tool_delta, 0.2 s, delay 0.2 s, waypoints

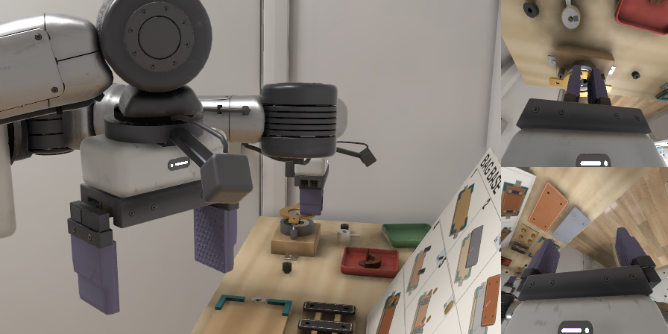R -68 205 481, 0 100 0, -73 0 -68, 94. L 112 395 1221, 0 100 0, -20 0 -98, 16. Base. Camera 473, 0 25 97, 100 0 0

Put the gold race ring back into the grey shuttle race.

R500500500 L500501507500500499484 B500500500
